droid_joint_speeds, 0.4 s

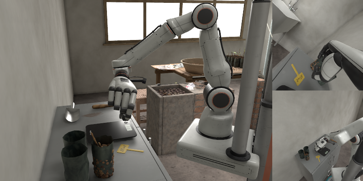R joints -21 9 118 -86 -101 69, 336 355 929, -14 47 -87, -64 63 44, 18, tips 24 39 155, 24 94 156, 9 62 105, -14 57 94, -31 55 85. Torso joints 384. Camera -86 990 1297, 48 -82 -30, -87 -50 -1

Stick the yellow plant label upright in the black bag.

[-0.13, 0.27, -0.35, -0.31, 0.22, 0.73, 0.87, 0.000, 0.000, 0.000, 0.000, 0.000, 0.000, 0.000, 0.000, 0.000, 0.000, 0.000, 0.000, 0.000, 0.000, 0.000, 0.000]
